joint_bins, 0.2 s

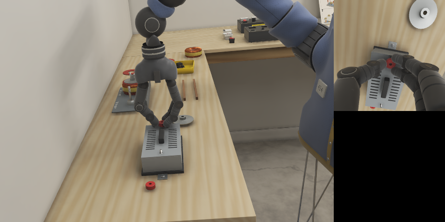R joints 135 18 -115 110 -67 37 1, 661 7 75, 0 0 -100, -100 4 0, 9, tips 0 -17 176, 15 14 178, -15 15 178. Torso joints 445. Camera 746 914 494, -10 -91 -40, -98 15 -9

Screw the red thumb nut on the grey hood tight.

123 130 135 127 120 127 198 0 128 128 128 128 128 128 128 128 128 128
